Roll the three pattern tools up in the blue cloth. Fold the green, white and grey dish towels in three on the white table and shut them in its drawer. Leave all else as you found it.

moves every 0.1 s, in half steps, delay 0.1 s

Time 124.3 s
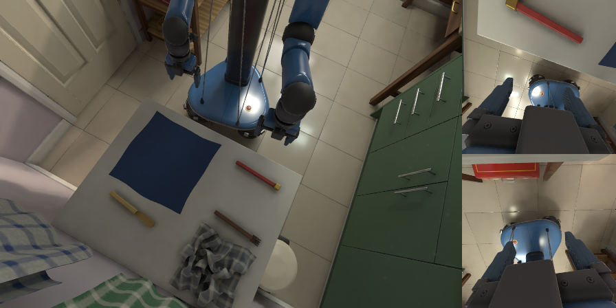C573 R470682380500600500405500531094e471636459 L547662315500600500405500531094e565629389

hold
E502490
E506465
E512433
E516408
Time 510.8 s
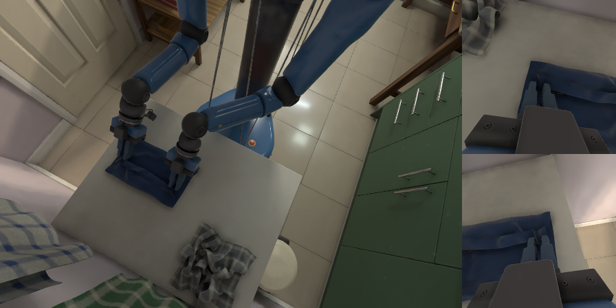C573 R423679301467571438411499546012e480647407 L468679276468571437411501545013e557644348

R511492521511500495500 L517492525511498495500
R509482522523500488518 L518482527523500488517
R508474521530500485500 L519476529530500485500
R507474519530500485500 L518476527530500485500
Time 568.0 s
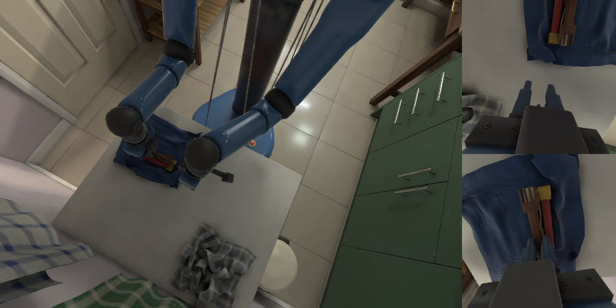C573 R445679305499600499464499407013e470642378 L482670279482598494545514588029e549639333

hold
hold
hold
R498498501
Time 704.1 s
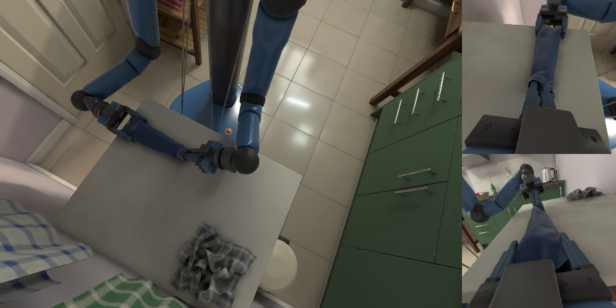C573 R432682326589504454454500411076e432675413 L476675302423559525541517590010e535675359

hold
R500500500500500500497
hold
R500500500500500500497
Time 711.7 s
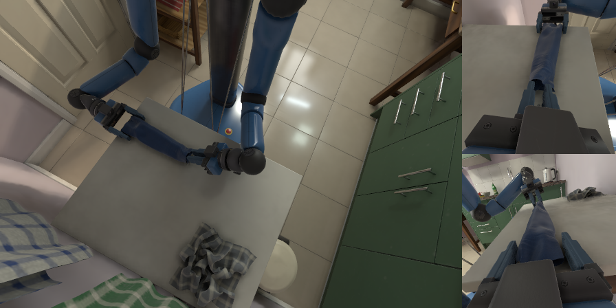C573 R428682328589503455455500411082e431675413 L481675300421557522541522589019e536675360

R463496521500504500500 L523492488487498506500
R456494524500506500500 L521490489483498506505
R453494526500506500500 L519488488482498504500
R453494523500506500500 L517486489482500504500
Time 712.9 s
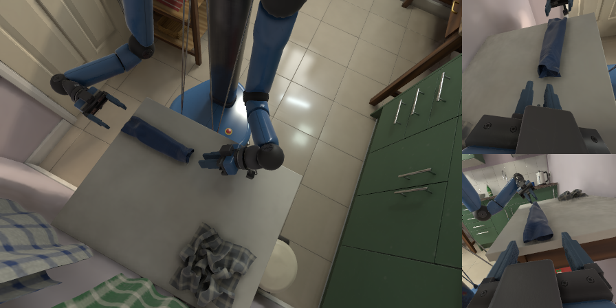C573 R411680337586503449449500414082e426675414 L490671296416554509536544582024e539676362

R501478502e500480500 L500478500e499480498
R501464502e500466500 L500464500e499466498
R500454500e500460500 L500454500e501458497
R500448500e499458498 L500450500e500458496
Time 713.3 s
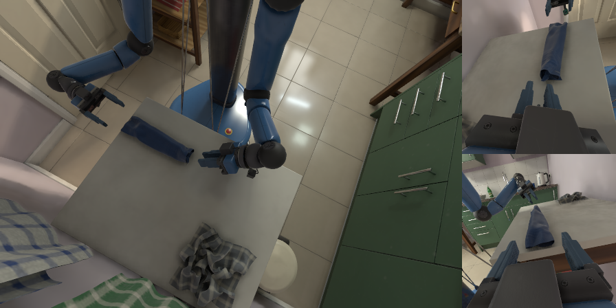C573 R411675338586503449449500414082e426671414 L490666295416554509536544582024e539671361

R500454500e500460500 L501454502e501460497
R500462500e500460500 L501460502e500460500
R500460500e500460500 L500460500e500460500
R500460500e500460500 L500460500e500460500
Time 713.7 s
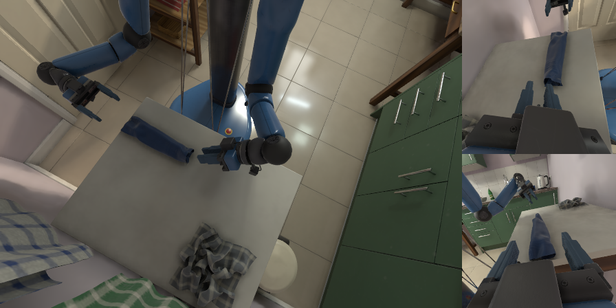C573 R411664337586503449449500414082e426661414 L490655296416554509536544582024e539662361

R500460500e500460500 L500460500e500460500
R500462500e500460500 L500462500e500460500
R500460500e500460500 L500460500e500460500
R500462500e500460500 L500462500e501460502
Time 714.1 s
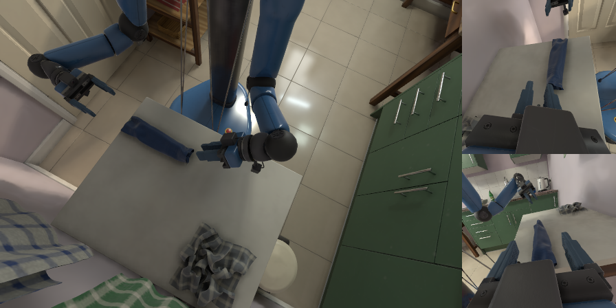C573 R411655337586503449449500414082e426652414 L490646295416554509536544582024e539653361

R501472502e500460500 L500472500e501460506
R501486502e500474500 L500486500e501476506
hold
hold
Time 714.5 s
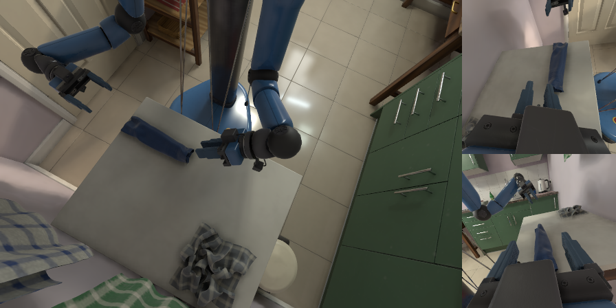C573 R411650338586503449449500414082e426644414 L490641296416554509536544582024e539645362

L500498500
hold
R500498500500500500497
R502500499500502504497 L500500500497498499500
R502502499500504513500 L500500496495496498503
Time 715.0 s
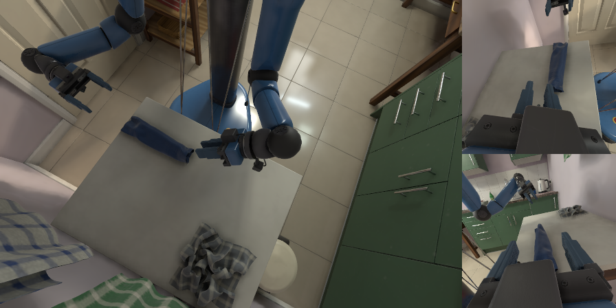C573 R411650338586503449449500414082e426645414 L490641295416554509536544582024e539646362

R502504499502506521500 L498502492488492495500
R503504496503510528494 L499502489485490492500
R505506497503512532500 L498504487483488493500
R504508498504512534496 L498504487483486493500
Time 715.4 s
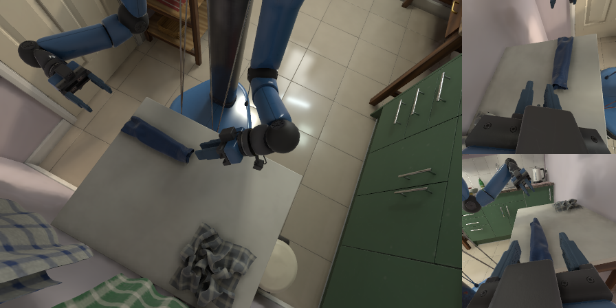C573 R412651337582517445445493417073e429645416 L490642294418557500534549581024e538646364

R504508498504512534500 L499504489483486493500
R503506496504512534497 L499502489482488491500
R503506496504512534500 L500502487482488491500
R501504497503512532497 L500504487483488493500
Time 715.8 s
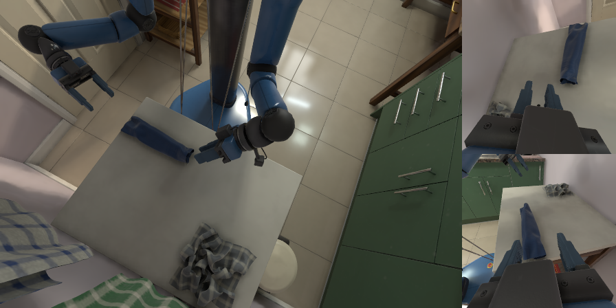C573 R412653336569539438441480422066e435646419 L489643291423561484529557576027e538647370

R499504498503512532500 L498504487483486493500
R501506497504512534496 L499502489482486491500
R501504497504512534500 L501500488482488491500
R499504498503512532496 L500502487483488493500
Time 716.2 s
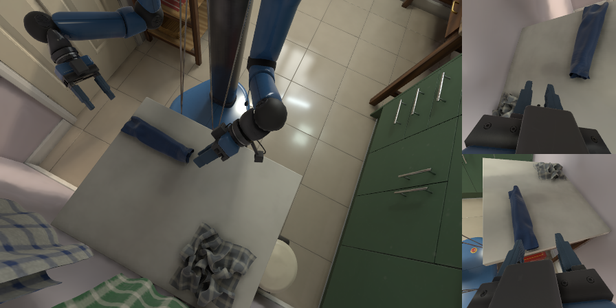C573 R413654336550556434441466427059e441647424 L489644288429563468526566571027e538647376

R499504498503512532500 L500502487485486492500
R499502498504510534497 L499502489485486492503
R500502500504510534500 L499502489483488493500
R498502501503512532496 L501502488483488493500
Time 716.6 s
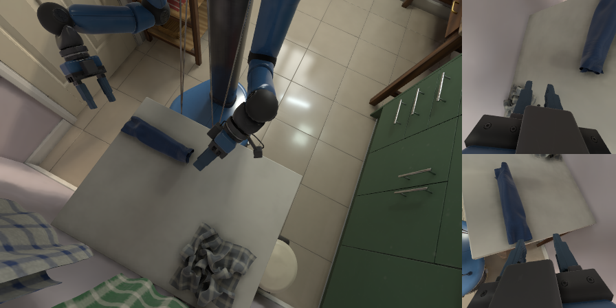C573 R412655335528568432445453431052e446647429 L489644285437562454523572565027e539647381

R497502499503512532500 L501500488482486491500
R499502498504512534497 L501500488482486491500
R498500501504512534500 L499500489483488493500
R498498501504512534496 L501500488483488493500
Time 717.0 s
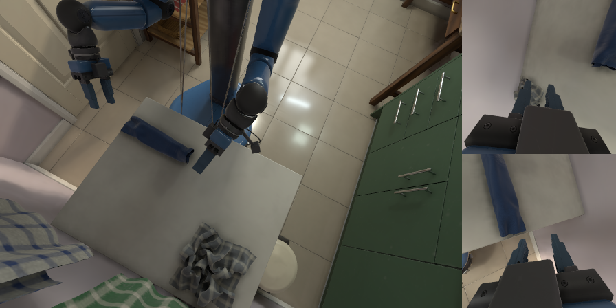C573 R412655335507573432451443434045e449646436 L489645283445559441522578558030e541646386

R498500501503512532500 L501502488482486491500
R497500499503512532500 L501502488483486493500
R498500501504510530500 L500500491486490494500
R498498501502508521500 L501500493488492495500
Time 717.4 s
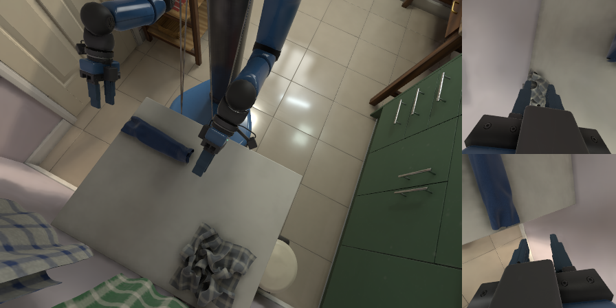C573 R412655335482573435461433436041e448645442 L489645280455554429522584549030e544646390

R498498501500504513500
hold
R500500500
hold
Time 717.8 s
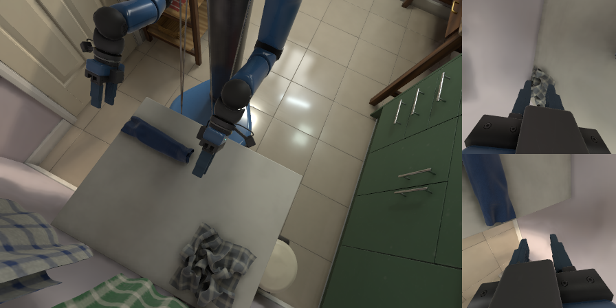C573 R411655335468570436469429437041e446645444 L489645279460550423522587545030e545645391

hold
B499501500
B496505500
L500498500 B493510500
B490515500
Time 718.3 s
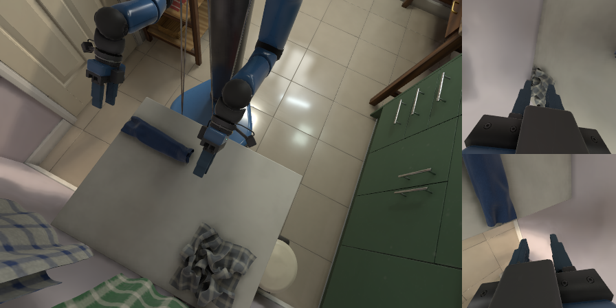C573 R412655335468571437468429437041e447645444 L490645279460550423523587545030e546645391

B487519501
B484523501
B481527500
B479530500
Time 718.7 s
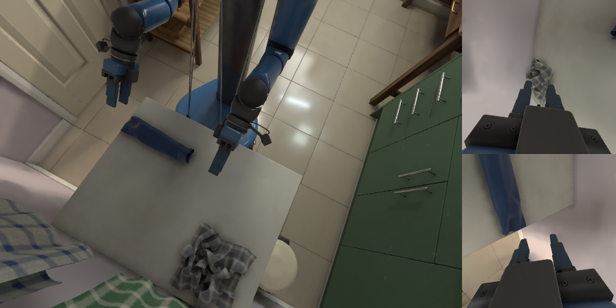C573 R424655337468570436469429437041e457645446 L502645281460550423522587545030e556645392

B477533501
B475535501
B474538500
B472540500
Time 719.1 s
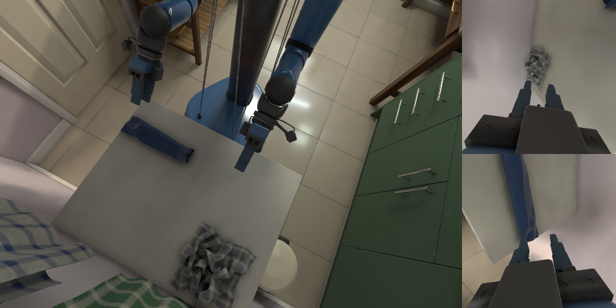C573 R440655339469570436469429437041e475645448 L518645283460550423522587545030e574645395

B471541501
B470542501
B471542501
B471542501
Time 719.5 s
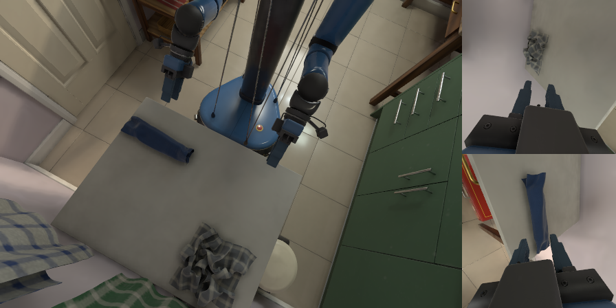C573 R465655343469570436469429437041e497645452 L543645287460550423522587545030e596645399

B471542501
B471541500
B472539500
B474537501
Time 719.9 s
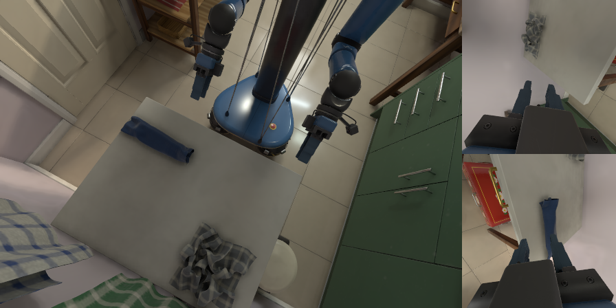C573 R488655346469570436469429437041e519645455 L566645290460550423522587545030e619645402

B476535501
B478532500
B480528500
B482524501
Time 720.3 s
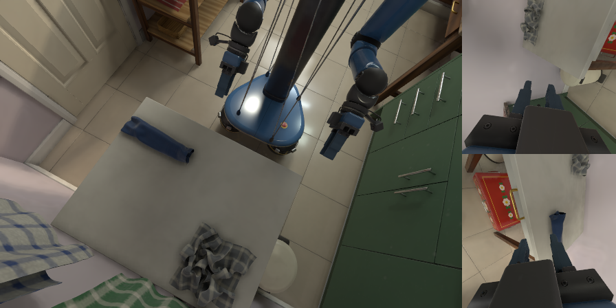C573 R506655349469570436469429437041e538645458 L585645293460550423522587545030e638645405

B485521501
B488517500
B492513500
B495508500
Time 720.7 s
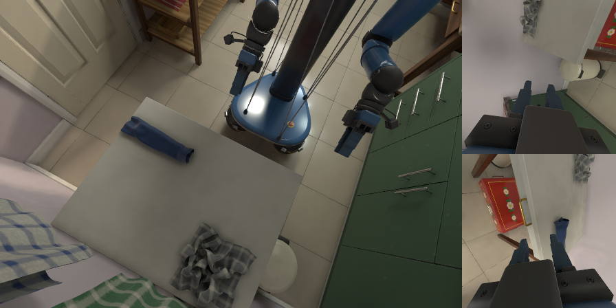C573 R517655351469570436469429437041e550645460 L595645295460550423522587545030e649645407

hold
hold
hold
hold
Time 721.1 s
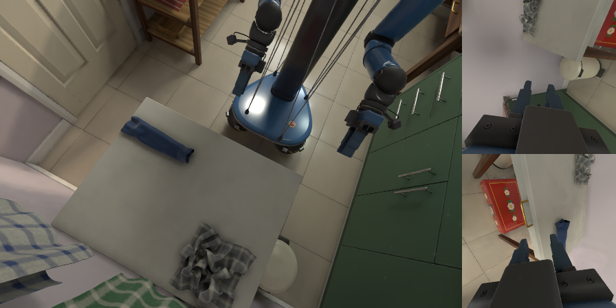C573 R518655350469570436469429437041e552645460 L597645295461550423522587545030e652645407

hold
hold
R500518496496500502497
R497538488493500503495
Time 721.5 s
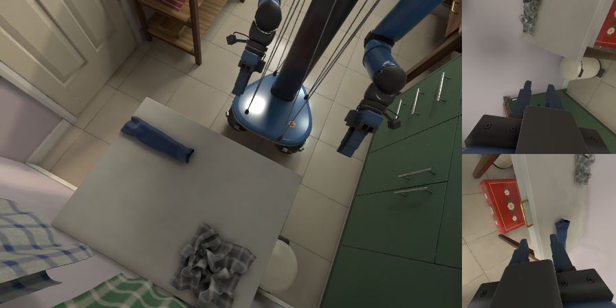C573 R518655350469570436469429437041e552645460 L597645295461550423522587545030e652645407

R494558483489500505500
R492574479486502507500
R493580477484502508500
R493582477484500508495
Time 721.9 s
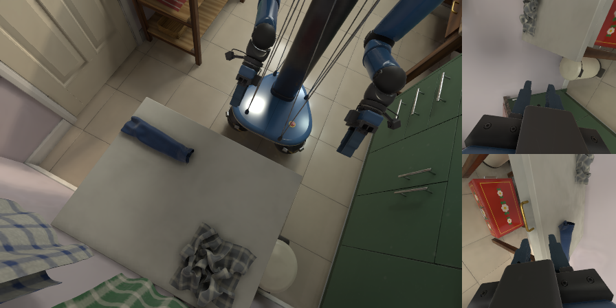C573 R517670346465563430472422444036e553644464 L597645295461550423522587545030e652645407

R491582478484500508500
R490578476484502508500
R491566473487500506500
R488554470491500504500
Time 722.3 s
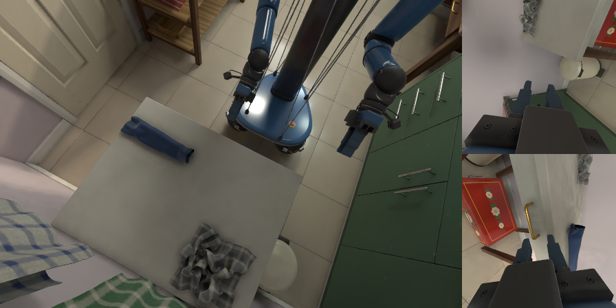C573 R515687341461552424477415454031e552644464 L597645295461550423522587545030e652645407

R485544469
R485536469498500501497
R484532468498500501500
R483530470498500501500
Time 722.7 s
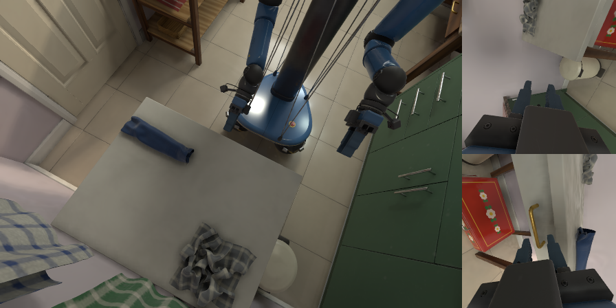C573 R512696334461549422478413457031e551645456 L597645295461550423522587545030e652645407

R486524476498500501500
R491516482
R497508490
hold
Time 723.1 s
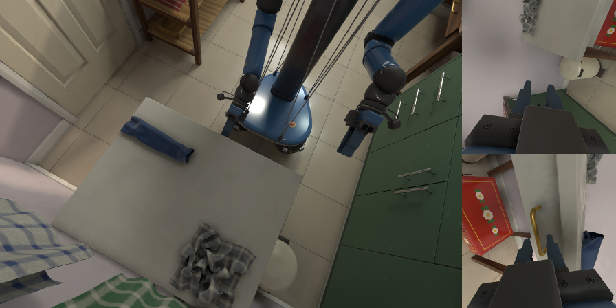C573 R509701328460547421479412458028e550646448 L597645295461550423522587545030e652645407

hold
hold
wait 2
R495504494
R490510485
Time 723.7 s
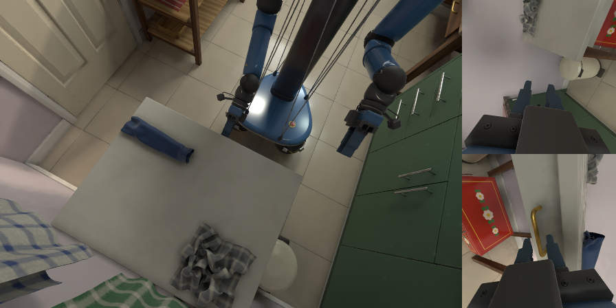C573 R509702328460547421479412458028e550647448 L597645295461550423522587545030e652645407

R486516476498500501500
R483518470
R485516474
R489512481
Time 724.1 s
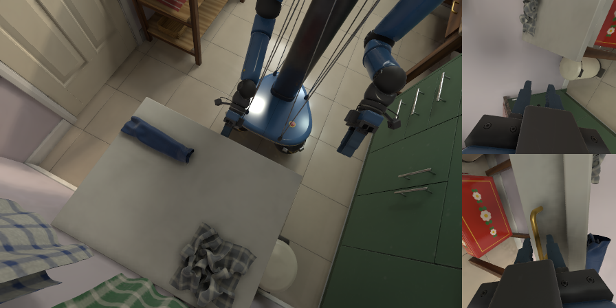C573 R506705323460546421479411458028e548647441 L597645295461550423522587545030e652645407

R494506492
hold
hold
R502500499500500500472
